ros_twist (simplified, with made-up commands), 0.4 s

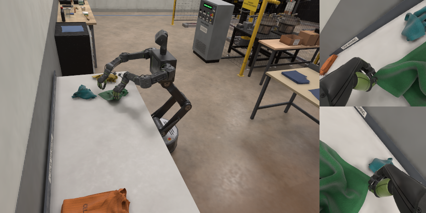R 596 -64 881, -1 1 -100, 92 40 0, 0, tips 15 41 124, 21 55 125, 4 54 125, -13 54 121, -28 56 110. L 504 146 898, 8 4 -100, -91 -41 -8, 1, tips 18 -43 122, 22 -60 126, 4 -58 125, -12 -54 122, -28 -55 109. Base. Camera 803 1807 2001, -33 -75 -58, -93 35 8

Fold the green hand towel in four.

right_twist: {linear: {x: 0.011, y: 0.010, z: -0.008}, angular: {x: -0.02, y: 0.02, z: 0.03}}
right_gripper: {position: 0.023}
right_thumb: {thumb_x: 0.000, thumb_y: -0.020, thumb_z: 0.000}
right_index: {index_x: 0.000, index_y: 0.015, index_z: -0.002}
right_middle: {middle_x: 0.000, middle_y: 0.020, middle_z: 0.000}
right_ring: {ring_x: 0.000, ring_y: 0.020, ring_z: 0.000}
right_little: {little_x: 0.001, little_y: 0.025, little_z: -0.001}
left_twist: {linear: {x: 0.000, y: 0.000, z: 0.000}, angular: {x: 0.00, y: 0.00, z: 0.00}}
left_gripper: {position: 0.000}
left_thumb: {thumb_x: 0.000, thumb_y: 0.000, thumb_z: 0.000}
left_index: {index_x: 0.000, index_y: 0.000, index_z: 0.000}
left_middle: {middle_x: 0.000, middle_y: 0.000, middle_z: 0.000}
left_ring: {ring_x: 0.000, ring_y: 0.000, ring_z: 0.000}
left_little: {little_x: 0.000, little_y: 0.000, little_z: 0.000}
cmd_vel: {linear: {x: 0.000, y: 0.000}, angular: {z: 0.000}}
